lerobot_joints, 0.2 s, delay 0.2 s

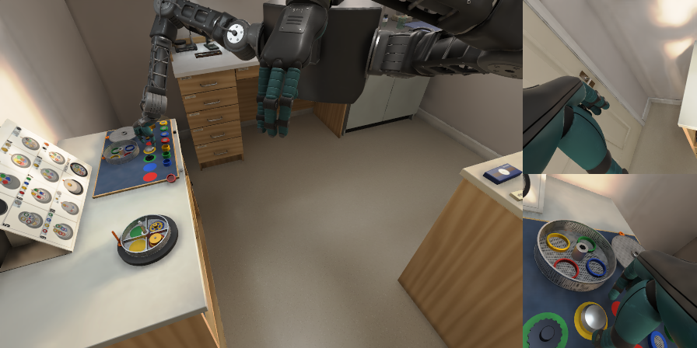R joints 37 110 -83 120 40 -63 133, 245 -640 907, 1 -1 -100, -3 -100 1, 29, tips 15 16 125, 15 77 125, 7 44 74, -10 40 66. L joints 113 34 -78 102 79 -96 66, 519 81 1338, 0 0 -100, -100 0 0, 96, tips 15 12 123, 21 -106 124, 4 -106 125, -13 -107 122. Torso joints 414. Base. Camera 872 220 1537, -66 -34 -67, -42 91 -4
{"right_j1.pos": 36.6, "right_j2.pos": 110.3, "right_j3.pos": -83.1, "right_j4.pos": 120.2, "right_j5.pos": 40.2, "right_j6.pos": -62.8, "right_j7.pos": 132.5, "right_grip.pos": 31, "right_thumb_x.pos": 15.1, "right_thumb_y.pos": 16.3, "right_thumb_z.pos": 124.6, "right_index_x.pos": 14.8, "right_index_y.pos": 77.5, "right_index_z.pos": 125.1, "right_middle_x.pos": 6.7, "right_middle_y.pos": 43.8, "right_middle_z.pos": 74.2, "right_ring_x.pos": -9.9, "right_ring_y.pos": 40.4, "right_ring_z.pos": 65.8, "left_j1.pos": 113.0, "left_j2.pos": 33.9, "left_j3.pos": -78.0, "left_j4.pos": 102.0, "left_j5.pos": 79.5, "left_j6.pos": -96.3, "left_j7.pos": 66.3, "left_grip.pos": 100, "left_thumb_x.pos": 15.1, "left_thumb_y.pos": 12.0, "left_thumb_z.pos": 123.1, "left_index_x.pos": 21.1, "left_index_y.pos": -105.7, "left_index_z.pos": 124.2, "left_middle_x.pos": 4.0, "left_middle_y.pos": -106.2, "left_middle_z.pos": 125.3, "left_ring_x.pos": -12.5, "left_ring_y.pos": -106.9, "left_ring_z.pos": 121.5, "t1.pos": 414.4, "forward.pos": 0.0, "left.pos": 0.0, "turn_left.pos": 0.0}

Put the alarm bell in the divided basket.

{"right_j1.pos": 35.6, "right_j2.pos": 106.3, "right_j3.pos": -84.5, "right_j4.pos": 117.4, "right_j5.pos": 37.8, "right_j6.pos": -62.5, "right_j7.pos": 135.1, "right_grip.pos": 30, "right_thumb_x.pos": 14.4, "right_thumb_y.pos": 16.5, "right_thumb_z.pos": 124.7, "right_index_x.pos": 14.7, "right_index_y.pos": 77.3, "right_index_z.pos": 125.1, "right_middle_x.pos": 6.7, "right_middle_y.pos": 43.9, "right_middle_z.pos": 73.8, "right_ring_x.pos": -9.9, "right_ring_y.pos": 40.4, "right_ring_z.pos": 65.9, "left_j1.pos": 113.0, "left_j2.pos": 34.0, "left_j3.pos": -78.0, "left_j4.pos": 102.1, "left_j5.pos": 79.5, "left_j6.pos": -96.3, "left_j7.pos": 66.3, "left_grip.pos": 100, "left_thumb_x.pos": 15.1, "left_thumb_y.pos": 12.0, "left_thumb_z.pos": 123.1, "left_index_x.pos": 21.1, "left_index_y.pos": -105.7, "left_index_z.pos": 124.2, "left_middle_x.pos": 4.0, "left_middle_y.pos": -106.2, "left_middle_z.pos": 125.3, "left_ring_x.pos": -12.5, "left_ring_y.pos": -106.9, "left_ring_z.pos": 121.5, "t1.pos": 414.4, "forward.pos": 0.0, "left.pos": 0.0, "turn_left.pos": 0.0}
